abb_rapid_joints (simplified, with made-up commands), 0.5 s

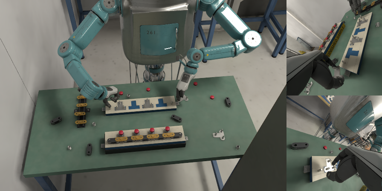R joints 49 48 -47 88 99 -99 -103, 403 -267 78, 6 6 -100, -69 72 0, 14, tips 15 27 124, 16 67 125, 6 43 74. L joints 65 43 -90 129 28 -69 61, 384 87 70, 2 2 -100, -85 53 0, 25, tips 15 -19 124, 15 -73 125, 6 -45 63. Torso joints 369. Base. Camera 1254 -188 1170, -63 6 -78, 10 100 -1
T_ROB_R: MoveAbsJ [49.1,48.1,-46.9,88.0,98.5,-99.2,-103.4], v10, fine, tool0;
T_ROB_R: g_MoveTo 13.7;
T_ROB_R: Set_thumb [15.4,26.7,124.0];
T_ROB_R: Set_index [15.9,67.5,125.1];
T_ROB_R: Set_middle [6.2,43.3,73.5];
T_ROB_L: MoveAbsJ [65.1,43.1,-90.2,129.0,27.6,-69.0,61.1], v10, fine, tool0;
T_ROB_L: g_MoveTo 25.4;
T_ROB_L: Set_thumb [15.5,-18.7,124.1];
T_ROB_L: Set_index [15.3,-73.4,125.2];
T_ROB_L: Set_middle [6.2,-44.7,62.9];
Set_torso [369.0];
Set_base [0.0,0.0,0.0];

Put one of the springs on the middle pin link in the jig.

T_ROB_R: MoveAbsJ [46.5,51.7,-42.0,83.8,99.3,-90.3,-92.3], v100, fine, tool0;
T_ROB_R: g_MoveTo 11.1;
T_ROB_R: Set_thumb [15.2,25.7,123.9];
T_ROB_R: Set_index [15.4,67.7,125.0];
T_ROB_R: Set_middle [6.2,43.8,73.0];
T_ROB_L: MoveAbsJ [72.2,43.6,-95.2,124.2,40.8,-52.4,38.6], v60, fine, tool0;
T_ROB_L: g_MoveTo 10.4;
T_ROB_L: Set_thumb [16.3,-29.4,122.3];
T_ROB_L: Set_index [16.4,-62.7,123.4];
T_ROB_L: Set_middle [6.3,-44.8,62.9];
